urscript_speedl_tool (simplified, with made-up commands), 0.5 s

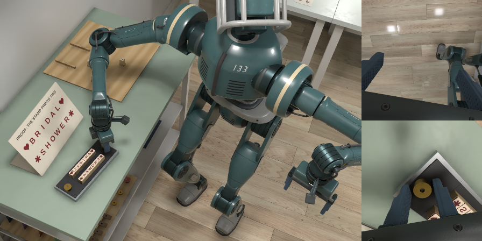R -215 1417 968, 0 100 0, 43 0 -90, 34. L 417 1155 625, 0 100 0, -78 0 63, 110. Base. Camera 1456, 4 79 61, 100 -5 0

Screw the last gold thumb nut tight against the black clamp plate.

right: speedl(in_tool([0.000, 0.000, 0.000, 0.00, 0.00, -0.29]), a=5)
right: rq_move(227)
left: speedl(in_tool([0.000, 0.000, 0.000, 0.00, 0.00, 0.00]), a=5)
left: rq_move(0)
set_base([0.000, 0.000, 0.000])
